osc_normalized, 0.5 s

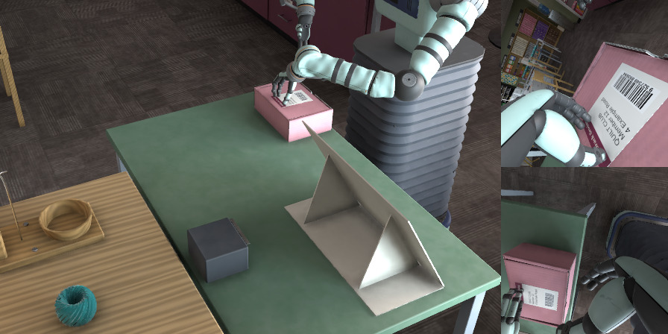R 353 -149 972, 56 81 -17, -20 -7 -98, 60, tips 13 3 104, 18 75 106, 3 76 105. L 506 2 891, 24 -5 -97, 1 100 -5, 36, tips 11 -14 105, 18 -64 105, 3 -63 105. Base. Camera 1375 1518 1901, -36 -72 -59, -89 45 0

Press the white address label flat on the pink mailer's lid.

[0.004, 0.003, -0.001, 0.000, 0.000, 0.000, -0.48, 0.000, 0.000, 0.000, 0.000, 0.000, 0.000, 0.000, 0.000, 0.000, -0.178, 0.001, 0.040, 0.034, -0.009, 0.000, 0.10, 0.000, 0.000, 0.000, 0.000, 0.000, 0.000, 0.000, 0.000, 0.000, 0.000, 0.000, 0.000]
